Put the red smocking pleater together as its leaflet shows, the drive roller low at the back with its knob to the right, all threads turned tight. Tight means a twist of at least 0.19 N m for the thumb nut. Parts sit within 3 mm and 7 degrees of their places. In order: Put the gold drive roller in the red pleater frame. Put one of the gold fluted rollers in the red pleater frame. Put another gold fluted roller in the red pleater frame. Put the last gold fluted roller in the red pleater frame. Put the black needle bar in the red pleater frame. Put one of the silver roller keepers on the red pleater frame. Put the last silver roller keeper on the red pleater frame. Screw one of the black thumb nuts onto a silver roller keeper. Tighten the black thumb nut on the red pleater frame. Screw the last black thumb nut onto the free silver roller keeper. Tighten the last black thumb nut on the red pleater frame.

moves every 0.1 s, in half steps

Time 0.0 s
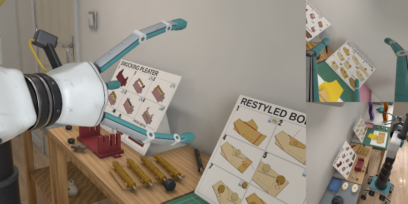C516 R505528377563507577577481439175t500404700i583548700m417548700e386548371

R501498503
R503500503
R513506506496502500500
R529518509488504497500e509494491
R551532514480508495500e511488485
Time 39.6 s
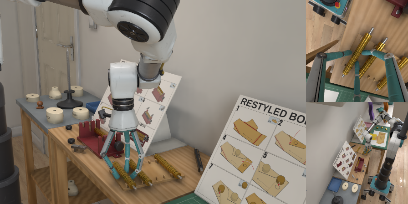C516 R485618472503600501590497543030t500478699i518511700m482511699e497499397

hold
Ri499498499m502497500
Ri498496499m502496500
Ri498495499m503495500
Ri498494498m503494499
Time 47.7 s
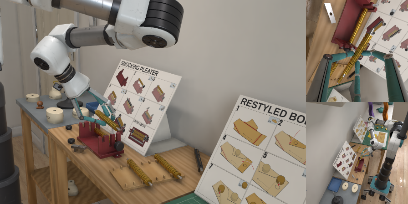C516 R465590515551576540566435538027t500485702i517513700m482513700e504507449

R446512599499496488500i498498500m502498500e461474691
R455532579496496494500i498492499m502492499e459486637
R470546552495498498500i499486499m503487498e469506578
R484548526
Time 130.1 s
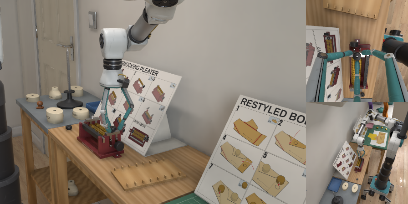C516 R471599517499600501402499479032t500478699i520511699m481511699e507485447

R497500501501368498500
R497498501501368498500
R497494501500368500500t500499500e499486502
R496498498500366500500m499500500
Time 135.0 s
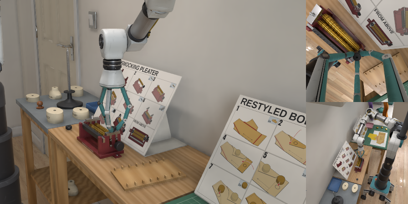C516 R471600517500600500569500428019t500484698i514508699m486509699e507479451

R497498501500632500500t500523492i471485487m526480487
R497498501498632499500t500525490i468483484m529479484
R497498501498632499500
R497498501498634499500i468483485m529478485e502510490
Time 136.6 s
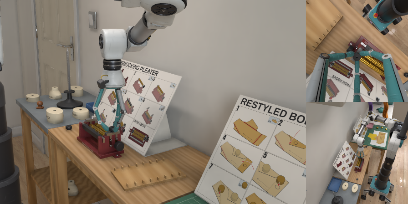C516 R471600517500600500437500578019t500484698i514508699m486508699e507490445

hold
hold
hold
R497498501500494500500t500514496i482490493m516487493
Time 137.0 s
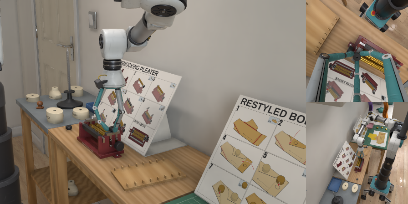C516 R471600517500600500442500582020t500484698i514508699m486508699e507490445

R497498501500490500500t500505499i494497498m505495498
R497498501500482500500t500499500i501500500m499500500
R497498501500472500500i501501500m499501500
R497498501500450500500t500499500i501501500m499501500
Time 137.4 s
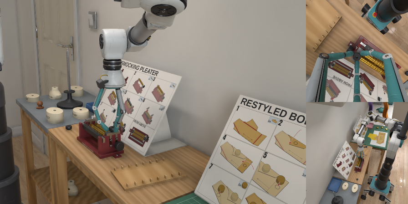C516 R471600517499600500434500575024t500482699i516509699m484509699e507490445

R497498501501428498500t500498500i502501500m499501500e500486504
R497498501501402498500t500497500i503501500m498501500
R497498501500384500500i503501500m497501500
R499498502500372500500t500498500i503501500m497501500e501484503
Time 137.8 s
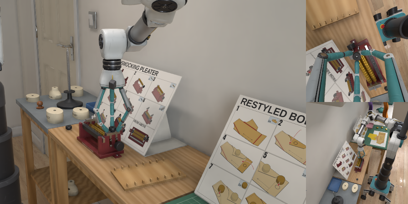C516 R471600517500600500404500529030t500479699i518510699m482510699e507487446

R500500500500368500500t500498500i502501500m498501500
R497498501500368500500i501501500e501482503
R497498501503368499500
R497498501503366499500m500501500e499480506
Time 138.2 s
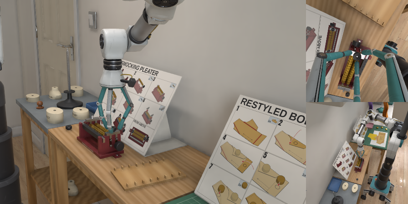C516 R471600517499600500413500450034t500477699i520511699m480511699e507484448

R496500500500366500500
R497498501500366500500
R497496501500368500500
R498498499502368501500e500484500
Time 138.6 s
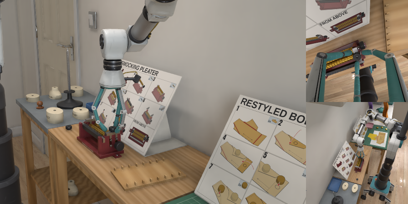C516 R471600517499600500479500402034t500477699i520512699m480512699e507482449

R497498501502368501500
R499498502502366501500
R497500501501366498500
R497498501501366498500
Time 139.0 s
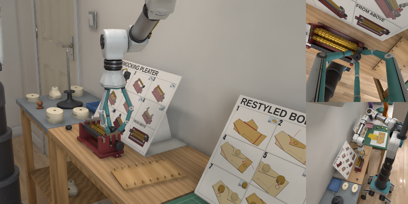C516 R471600517499600500558501419034t500477699i520512699m480512699e507480450

R497496501500368500500
R496498500500368500500
R497498501502368501500e498488504
R497498501502366501500
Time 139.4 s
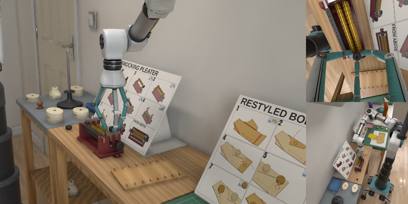C516 R471600517499600500599501488034t500477699i520512699m480512699e507479452

R497498501500366500500
R497498501500366500500e499494502
R497498501500368500500
R497498501500368500500e501490503
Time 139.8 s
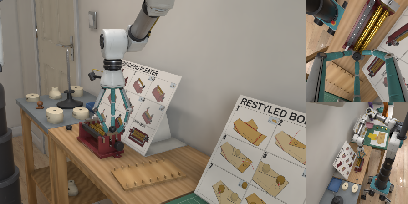C516 R471600517499600499576501565034t500477699i520512699m480512699e506477453

R497496501500366500500
R497498501500366500500
R496502500500374500500
R497500501502414501500
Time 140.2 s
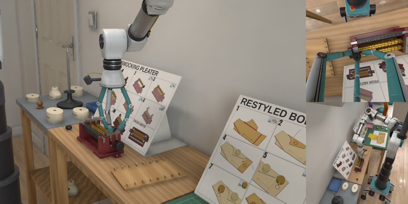C516 R471600517500600499504501600034t500477699i520512699m480512699e506476454

R497498501500458500500
R497498501500488500500
R497498501
hold
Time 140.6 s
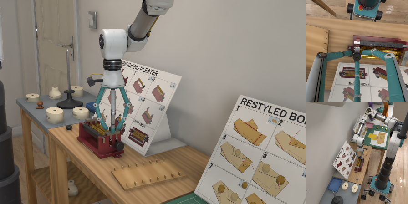C516 R471600517499600499485500599034t500477699i520512699m480512699e506476454

Rt500501500i498499500m502499500
R497498501500504500500t500507500i496498500m504498500
R497498501500510500500t500509500
R497498501500518500500t500503500i496498500m503498500
R497498501500528500500t500498500i496498500m503498500
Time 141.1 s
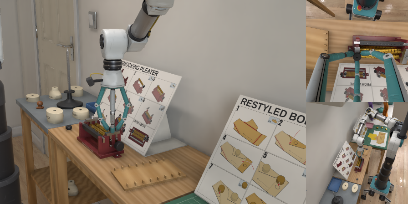C516 R471600517499600500490500600024t500483699i516509699m484510699e506476454

R497498501501550498500i496498500m503498500
R497498501499570497500t500505499i493496498m506496498
R498498499498592499500t500519494i477487490m522487491
R498498499498606499500t500531488i463480480m536478481e502508492
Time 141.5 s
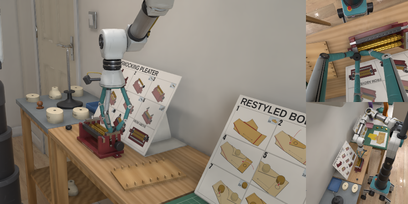C516 R471600517500600499529501596020t500483699i515507699m486510699e506477453

R497498501500614500500t500531486i460478477m538476478
R497498501498616499500t500528488i461480479m535476480e502506495
R497496501498618499500t500524491i466484484m529478484
R499496502498618499500t500518494i472488488m522482489
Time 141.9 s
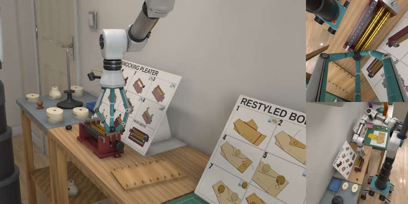C516 R471600517499600499585501553019t500485698i515506699m488510698e506478452

R497498501499618497500
R497498501501616498500e502506490
R497498501501616498500
R498496499500618500500
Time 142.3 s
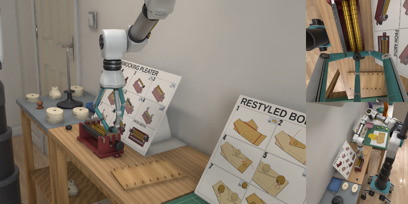C516 R471600517500600499598500482019t500484698i514507699m487510699e507480451

R498496499498618499500t500520493i471487487m525482488
R497498501498618499500t500518493i473488488m523484489e501508494
R497498501498618499500
R497498501498618499500t500522492i470487486m526482487
